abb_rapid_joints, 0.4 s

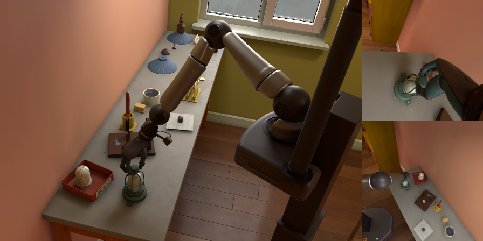R joints 8 73 39 97 142 -3 144, 474 283 140, 0 0 -100, 26 97 0, 28, tips 15 22 124, 24 65 125, 6 66 125, -10 43 56, -22 42 51. Torso joints 918. Base. Camera -238 965 1134, 48 -64 -61, -76 -64 7
MoveAbsJ [7.7,72.7,39.1,97.2,142.3,-2.8,144.3], vmax, fine, tool0;
g_MoveTo 28.1;
Set_thumb [14.8,22.1,124.3];
Set_index [24.5,64.5,124.9];
Set_middle [5.8,66.0,125.2];
Set_ring [-10.1,43.3,55.6];
Set_little [-22.1,42.3,50.8];
Set_torso [918.4];
Set_base [0.0,0.0,0.0];

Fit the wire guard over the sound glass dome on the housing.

MoveAbsJ [16.3,86.4,57.2,86.3,136.5,-32.5,115.1], vmax, fine, tool0;
g_MoveTo 42.1;
Set_thumb [15.4,18.9,124.3];
Set_index [23.4,75.7,124.9];
Set_middle [5.9,75.1,125.2];
Set_ring [-10.0,40.8,63.3];
Set_little [-21.1,39.3,54.8];
Set_base [0.0,-0.1,0.0];
